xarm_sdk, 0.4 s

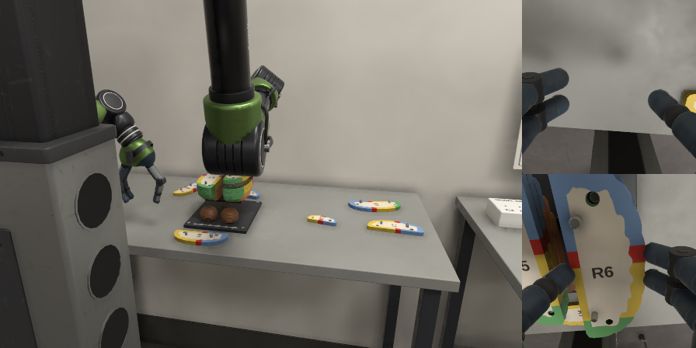R 479 -136 136, 0 -1 -100, 0 -100 1, 52, tips 0 -35 145, 12 34 147, -12 34 147. L 365 99 82, 0 0 -100, 0 -100 0, 62, tips 0 40 145, 12 -39 146, -12 -39 147. Base. Camera -474 -390 452, 93 19 -32, 20 -98 0
right.set_servo_cartesian([479.0, -136.1, 135.5, 179.2, 0.2, 0.2])
right.set_gripper_position(353)
right.move_thumb(0.0, -35.4, 145.0)
right.move_index(11.5, 34.1, 146.6)
right.move_middle(-11.5, 34.1, 146.9)
left.set_servo_cartesian([364.7, 99.3, 82.5, 179.9, 0.2, -0.1])
left.set_gripper_position(416)
left.move_thumb(0.0, 39.9, 145.4)
left.move_index(11.5, -38.8, 146.3)
left.move_middle(-11.5, -39.0, 146.5)
base.move(0.0, 0.0, 0.0)

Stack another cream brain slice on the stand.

right.set_servo_cartesian([479.3, -136.4, 125.8, 179.2, 0.2, 0.2])
right.set_gripper_position(252)
right.move_thumb(0.0, -22.7, 142.5)
right.move_index(11.5, 22.1, 144.6)
right.move_middle(-11.5, 23.1, 144.9)
left.set_gripper_position(415)
left.move_thumb(0.0, 40.2, 145.4)
left.move_index(11.5, -38.4, 146.8)
left.move_middle(-11.5, -38.8, 147.0)
base.move(-0.1, 0.0, 0.0)
